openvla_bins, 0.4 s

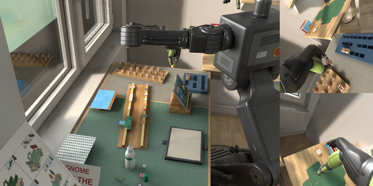R 513 -497 1666, -1 84 54, -39 -50 77, 96, tips 15 -12 123, 21 106 124, 4 106 125, -13 107 122, -28 104 102. L 186 -171 1646, -1 83 55, -76 35 -55, 5, tips 15 -32 124, 16 -60 125, 7 -44 64, -10 -41 57, -21 -41 52. Base. Camera 853, 1 -84 -55

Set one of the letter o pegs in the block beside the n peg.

128 128 128 128 128 128 255 128 128 128 128 128 128 128 128 128 128 128 128 128 128 128 158 140 103 126 205 179 0 129 128 127 128 128 128 128 128 127 128 127 127 128 128 128 128 128 128
